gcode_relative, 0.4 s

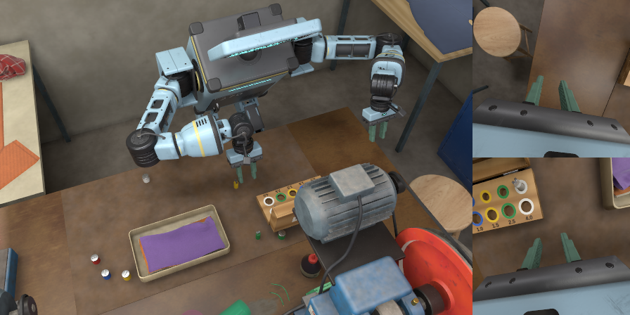R 482 -135 84, 26 1 -97, 0 -100 -1, 38. L 511 361 112, 26 0 -96, 0 -100 0, 32. Base. Camera 1249 -464 1239, -58 22 -78, 37 93 -1

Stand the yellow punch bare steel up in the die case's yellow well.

T1 G91 G1 X-25.2 Y-25.5 Z-21.6
